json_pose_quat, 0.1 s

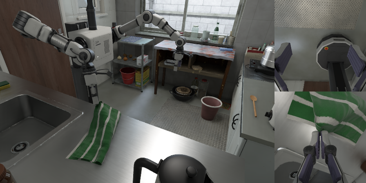R 507 -534 121, 29 -19 -94, 67 -66 34, 1. L 680 247 46, 0 0 -100, 0 -100 0, 96. Camera 1020 -1051 582, -41 76 -50, 88 48 1
{"right": {"position": [0.507, -0.534, 0.121], "rotation": [0.146, 0.906, 0.386, 0.098], "gripper": 0.001}, "left": {"position": [0.680, 0.247, 0.046], "rotation": [0.001, -1.000, 0.000, 0.000], "gripper": 0.096}}

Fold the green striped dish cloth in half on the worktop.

{"right": {"position": [0.508, -0.533, 0.122], "rotation": [0.145, 0.906, 0.385, 0.097], "gripper": 0.000}, "left": {"position": [0.680, 0.248, 0.046], "rotation": [0.000, -1.000, 0.000, 0.000]}}
